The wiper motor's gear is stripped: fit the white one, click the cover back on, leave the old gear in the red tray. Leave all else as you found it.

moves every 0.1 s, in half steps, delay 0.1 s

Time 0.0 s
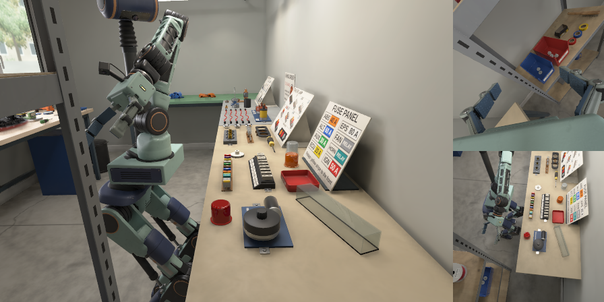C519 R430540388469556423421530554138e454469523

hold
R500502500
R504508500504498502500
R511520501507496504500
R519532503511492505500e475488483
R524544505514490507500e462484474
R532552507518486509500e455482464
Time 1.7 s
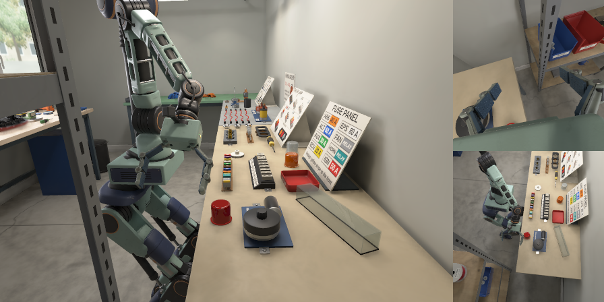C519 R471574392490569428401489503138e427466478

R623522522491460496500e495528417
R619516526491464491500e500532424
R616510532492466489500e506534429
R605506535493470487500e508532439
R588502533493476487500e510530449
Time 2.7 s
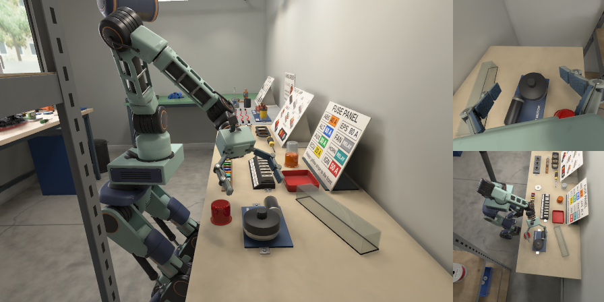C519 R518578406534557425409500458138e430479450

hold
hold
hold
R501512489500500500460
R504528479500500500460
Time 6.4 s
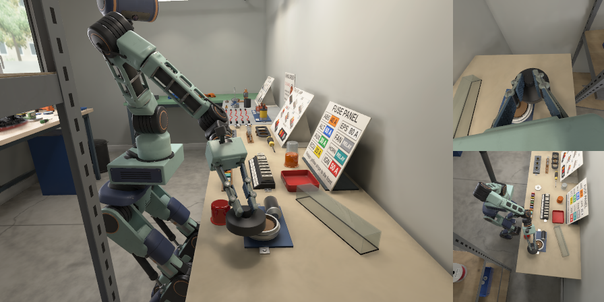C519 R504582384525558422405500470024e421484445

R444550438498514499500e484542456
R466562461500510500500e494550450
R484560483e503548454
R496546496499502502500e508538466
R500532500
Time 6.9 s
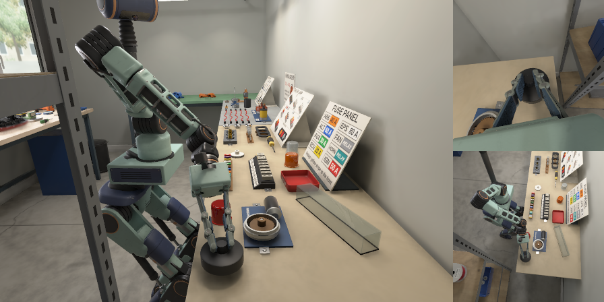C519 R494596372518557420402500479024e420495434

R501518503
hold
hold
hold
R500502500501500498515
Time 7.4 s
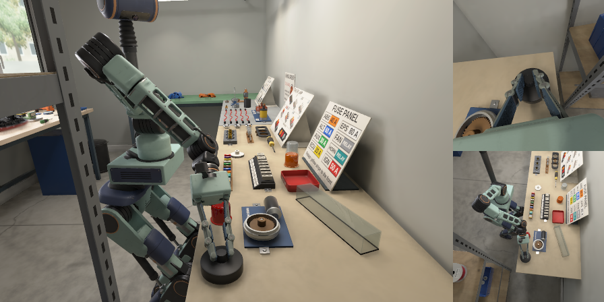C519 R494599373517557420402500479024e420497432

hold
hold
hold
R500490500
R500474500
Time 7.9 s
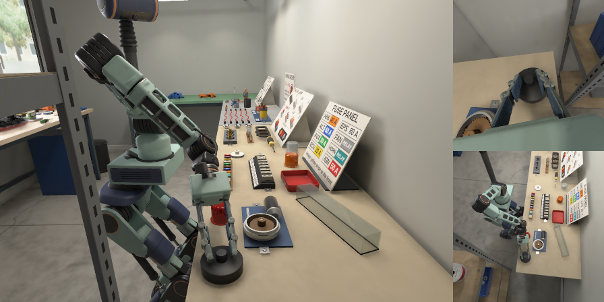C519 R494598372518557420402501479039e420496433

R507458508502498501500
R520448523502496501500e503458538
R538452544502492501500e511462537
R558468563502486501500e522472527
R570486575504484502500e532484516
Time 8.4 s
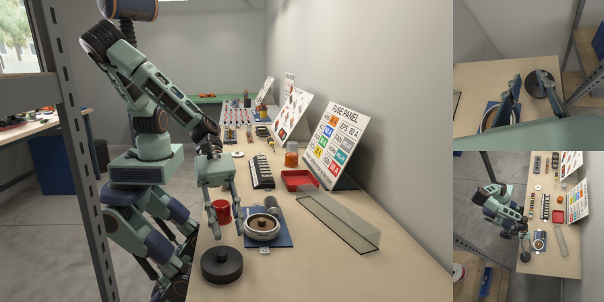C519 R502587381522558422404500473039e422487442

R573498582504482502500e538494505
R570506575504484502500e538502497
R561516566504486502500
R545526549502488501500
R524536528
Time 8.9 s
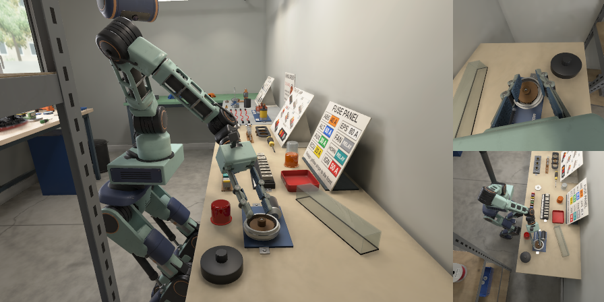C519 R519590400532561427408499460039e433488441

R509538509
R504532502
R500522500
hold
hold
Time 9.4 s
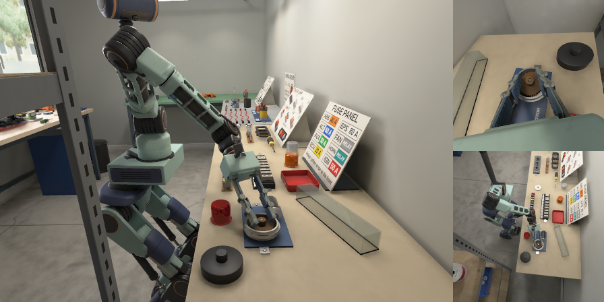C519 R520597401532561427409500459039e436493436

hold
R498500499500500500461
hold
R500500500
hold
hold
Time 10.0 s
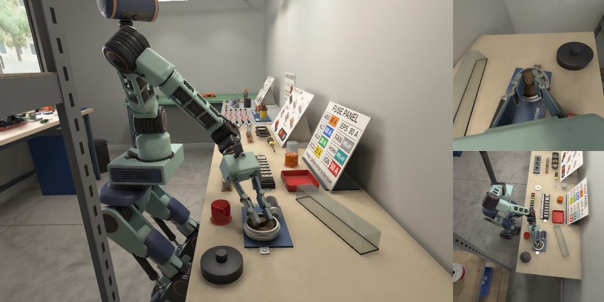C519 R520597401532561427409500459021e436493436

hold
hold
hold
R500484500e487492504
R500468500
R501456503501498498500
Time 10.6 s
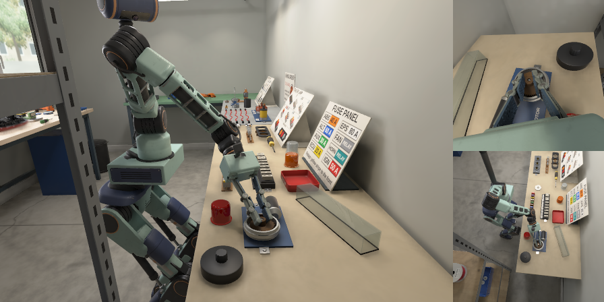C519 R520595401532561428409500459020e434491438

R507454508500496500500
R526460533500488500500
R546472559500478500500e503480521
R557484578500472500500e510490512
R562492590500468500500e517496506
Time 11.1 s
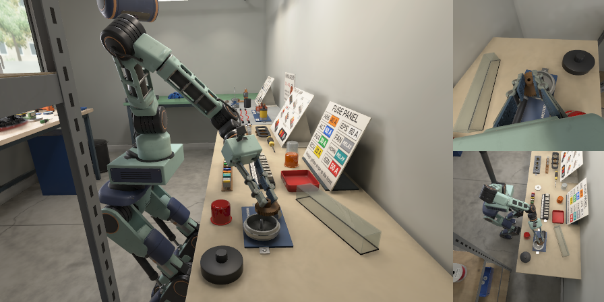C519 R526585410541561432414500449020e434484445

R566496596500466500500e523500503
R564498595500466500500e525504499
R561500598500466500500e527506500
R558500599500466500500e528506498
R558500599501466498500e530508497
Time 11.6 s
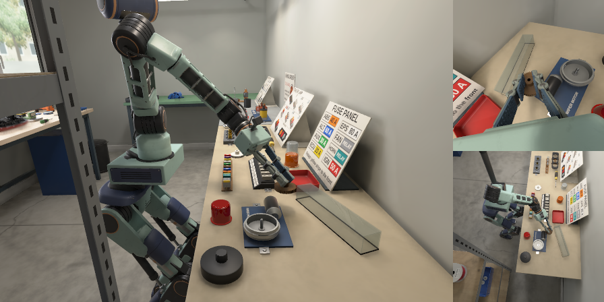C519 R543584436559561447434499425020e441485445

R556502598503466499500e532510498
R553504600502466501500e533512497
R552506602500466500500e539518493
R547514593500468500500
R538524580501472498500
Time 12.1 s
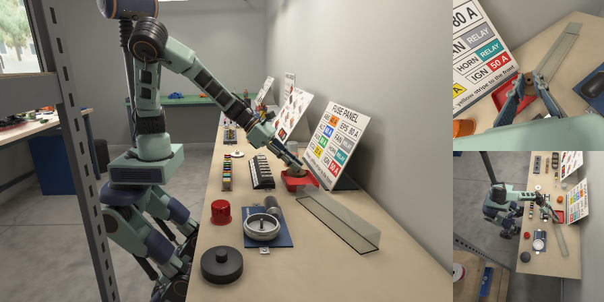C519 R558585463572561468460499408020e453489445

R523530552501482498500
R510530525500490500500
R503518508
hold
hold
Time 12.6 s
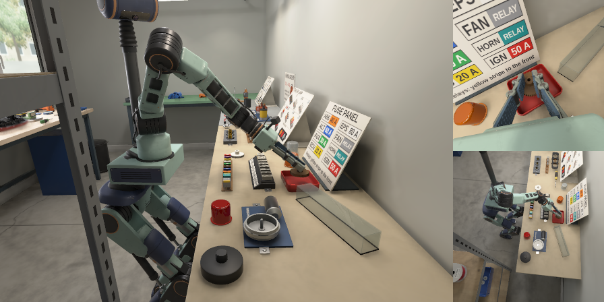C519 R562591473576561477472500404020e459494442

R499500497
hold
R500506500
R500516500
R500528500
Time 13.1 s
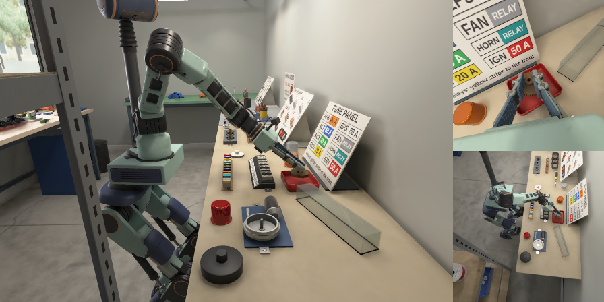C519 R562593473576561477472499404020e460495442

R500536500e518536478
R500534500
R499530497
R500520500
hold
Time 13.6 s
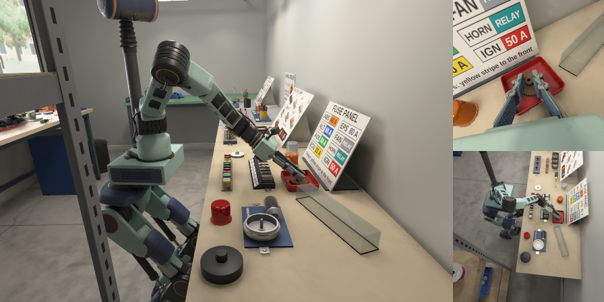C519 R562601473576561477472500404020e464503438

R499504502502500501500
hold
hold
R499504502502500501525
hold
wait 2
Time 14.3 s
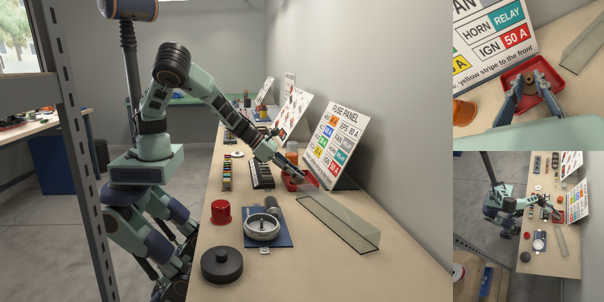C519 R562601473576561478472500404039e464503437

hold
hold
R500490500
R500474500
R501458507
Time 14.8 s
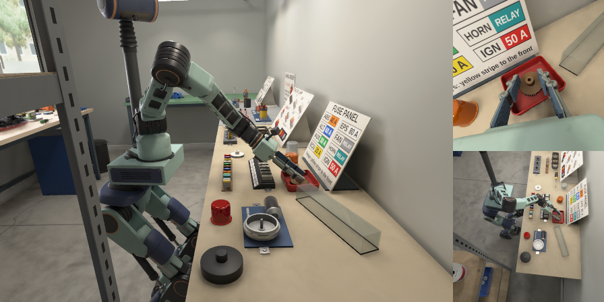C519 R562599473576561478472500404046e463501439

R501444521e484454532
R501446547500502500500e502456541
R499462578500504500500e530468551
R493478599499506502500e553482556
R485490606499506502500e561492557
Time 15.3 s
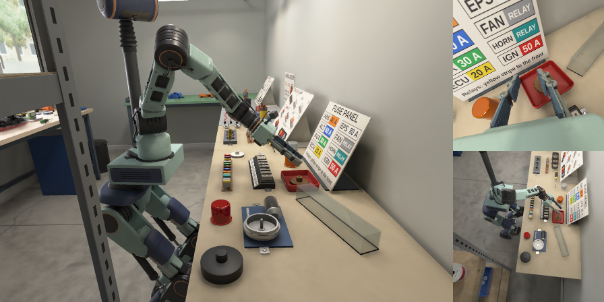C519 R562588489575562476469500405046e466491450

R475498604502504501500e559496557
R468500603502504501500e557498560
R460500601500504500500e557500565
R456502596500504500500e553502567
R449500593e547502571
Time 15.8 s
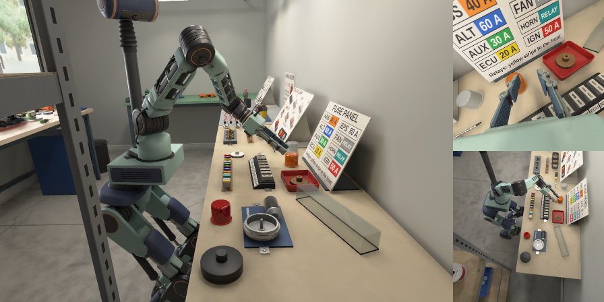C519 R552587516574562473465500406046e482491467

R443500590501504503500e542504573
R438502587501504503500e537504577
R434502583501504503500e534506580
R427500578e529506580
R421500572502504501500e523506583
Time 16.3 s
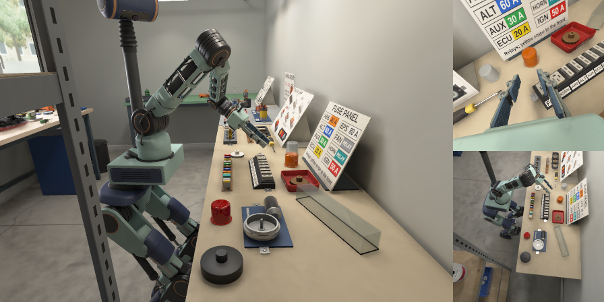C519 R535587539572563471463500407046e492492488

R418502566e518508585
R414504560499504502500e514510588
R414508551499506502500e511512586
R418514542501506503500e494500584
R432518528e481488573
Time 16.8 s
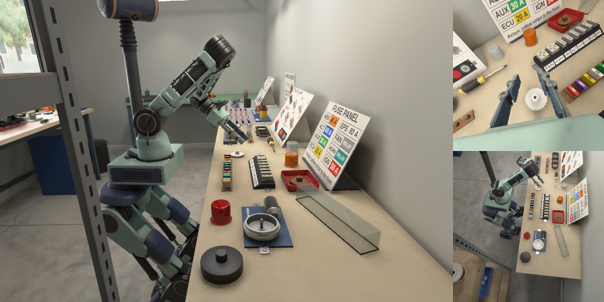C519 R512589554571563468459500409046e494493512

R453516517e486494551
R476512508501502503500
R492508503
hold
R500500500
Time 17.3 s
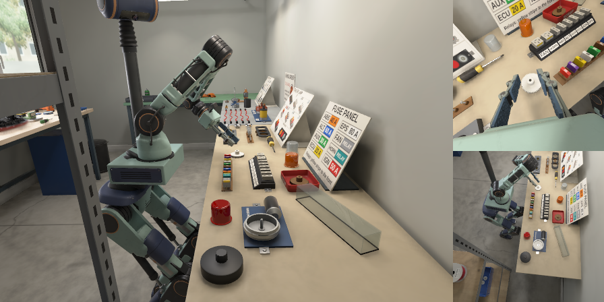C519 R505591556570564467458500409046e492493519

hold
hold
hold
R509510496
R517522493
R519534494
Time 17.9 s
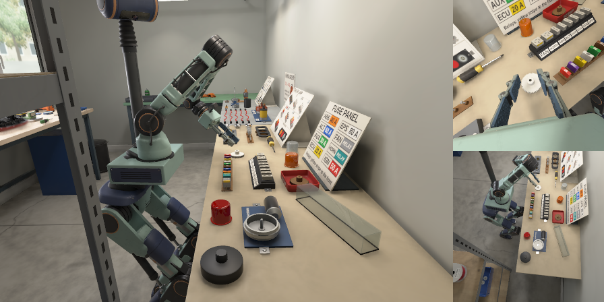C519 R506593555570564467458500409046e493494519

R516540495
R510536498
R503526499
R498512499
hold
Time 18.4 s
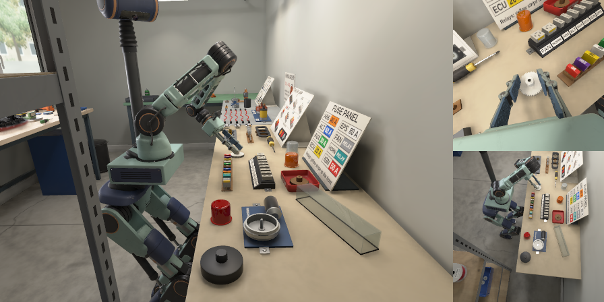C519 R509601555570564467457500409046e497499522

hold
R500500500500500500460
R500500500500500500460
R500500500500500500460
R500500500500500500467
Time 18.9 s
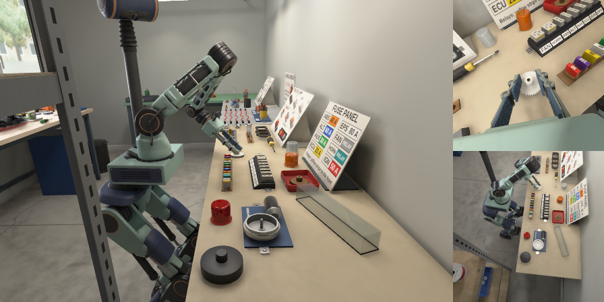C519 R509601554570564467458500409027e497499522

hold
hold
hold
hold
R499484502e496494489
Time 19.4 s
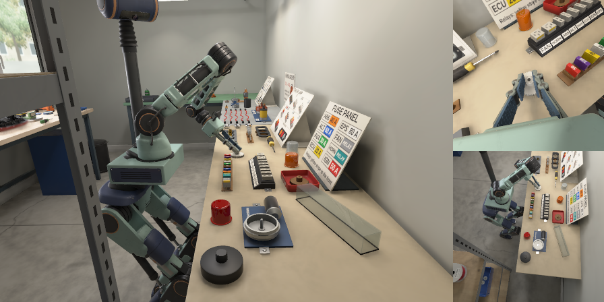C519 R509601554570564467458500409021e497499522

R502462501e487478478
R508440493500502500500e475458461
R518428482500506500500e466450447
R538440461498512499500e472460436
R555462440498516499500e480474432
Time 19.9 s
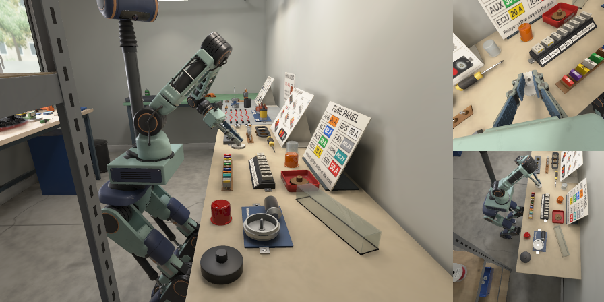C519 R513587550568564464454500411021e490489510

R564482422498518499500e485484428
R563492411501518498500e485488428
R558498406501516498500e483490427
R553500404498514499500e480492432
R549500402498512499500e475492434
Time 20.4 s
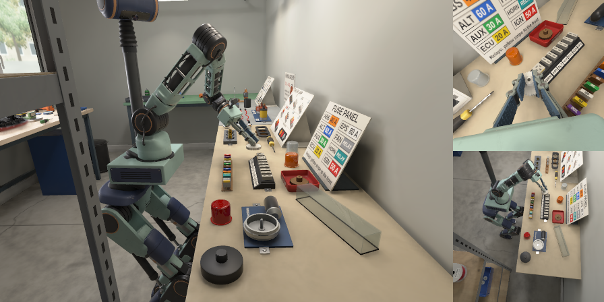C519 R529584527562564454440500420021e486486490

R546500400501512498500e469492433
R539500396501512498500e465492436
R535500395498510499500e463492441
R530498396498510499500e459492444
R524498394500510500500e457494447
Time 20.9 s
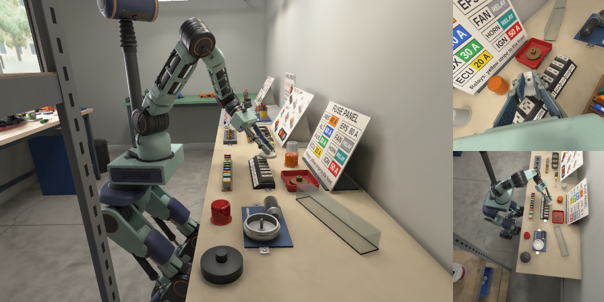C519 R540585499557564448432500427021e476484472

R518498393500510500500e455494451
R515498391498510499500e454494454
R510500391498510499500e454496459
R504500390500510500500e452496462
R499500390500510500500e451496464
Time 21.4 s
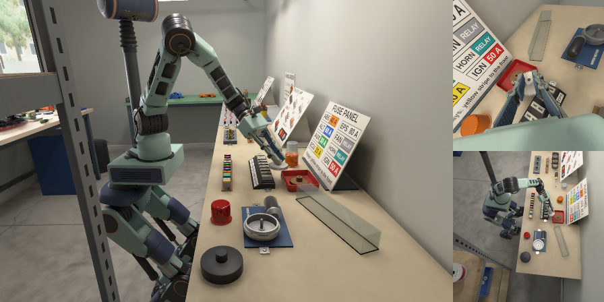C519 R544585470551564443425500433021e463483460

R493498389498510499500e451496469
R488498391498510499500e451496473
R481500392500510500500e452498476
R476500392500512500500e452498476
R472498396498512499500e454500479
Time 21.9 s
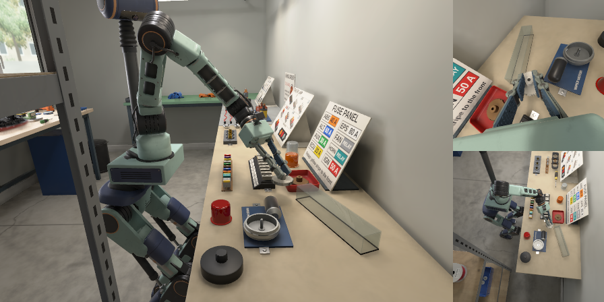C519 R540585440545564438419500441021e450482452

R464498397498512499500e454498484
R459500399500514500500e455498486
R454500401500514500500e456500489
R447502404500516500500e458500490
R444504416498514499500e464502491
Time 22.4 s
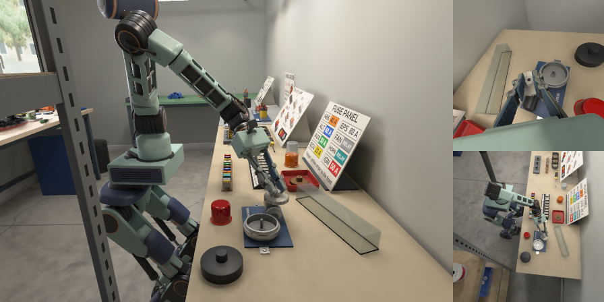C519 R528585412537564433412500452021e438482448

R448510429498514499500e471504490
R462516452500510500500e484510487
R479518476500506500500
R489512490
hold
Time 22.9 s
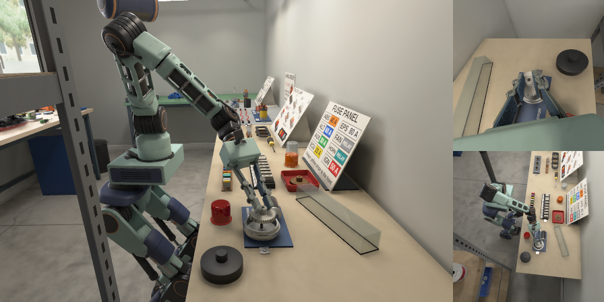C519 R520588401532563430409500458021e433484445

hold
hold
R502504501
R501512503
R499520502
R498524499
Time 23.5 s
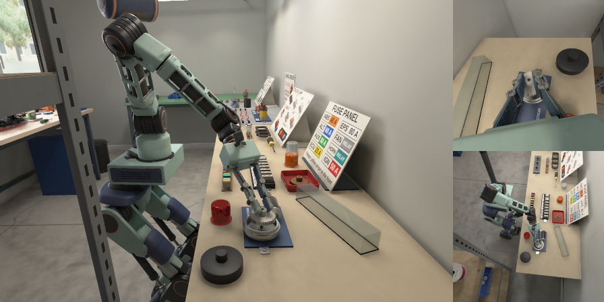C519 R520590401532564430409500458021e434485444

R500526500
R502528501
R501524498
R501520498
R501510498
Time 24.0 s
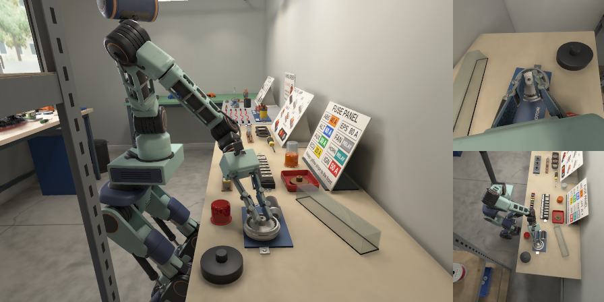C519 R520596401532563430409500458021e437489439

hold
hold
R501508498502500501516
hold
hold
hold
